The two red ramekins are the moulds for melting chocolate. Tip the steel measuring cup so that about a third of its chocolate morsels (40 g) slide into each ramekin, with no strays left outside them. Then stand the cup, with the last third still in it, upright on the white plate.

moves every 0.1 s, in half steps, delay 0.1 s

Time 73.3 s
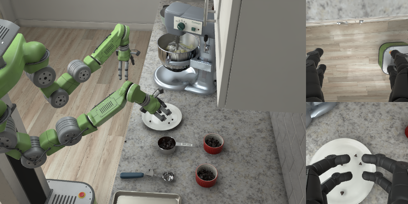C541 R508766533560575528542500409019t518482631i518517630m482517630r482483630e404747487 L455779637503600501478502402126t518574647i518426647m482426647r482574647e398745591

R503512533
R501516533
R502514531502498500500
R500514526
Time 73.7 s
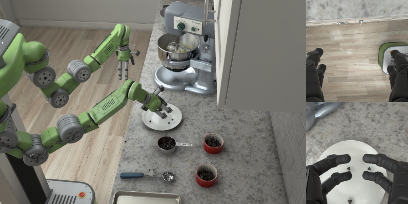C541 R509769540560575529544500410020t518482631i518518630m482518631r482482631e405747491 L455779637503600501478502402126t518574647i518426647m482426647r482574647e398745591

R501512520500498498500
R500512516500498498500
R498508512
R497506506
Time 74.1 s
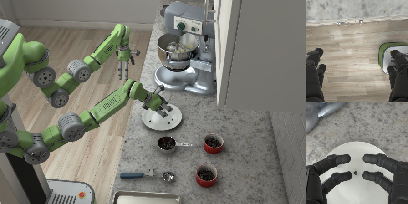C541 R510772545559575530545500411020t518482631i518518630m482518631r482482631e406747492 L455779637503600501478502402126t518574647i518426647m482426647r482574647e398745591

R498502502
hold
hold
R498518498
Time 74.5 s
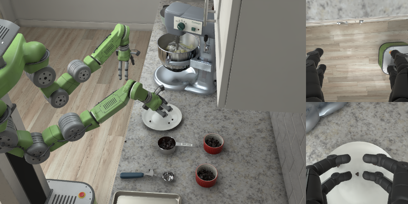C541 R510773546560575530545500411020t518482631i518518630m482518631r482482631e406747493 L455779637503600501478502402126t518574647i518426647m482426647r482574647e398745591

R498536498
R496542497
R496530497
R496518497
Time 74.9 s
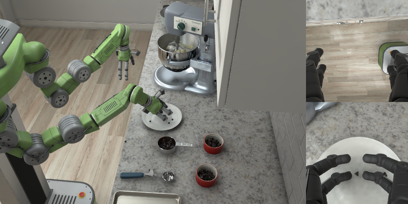C541 R510780545560575530545500411020t519482631i518518630m482518631r482482631e405751492 L455779637503600501478502402126t518574647i518426647m482426647r482574647e398745591

R498512498
hold
hold
hold
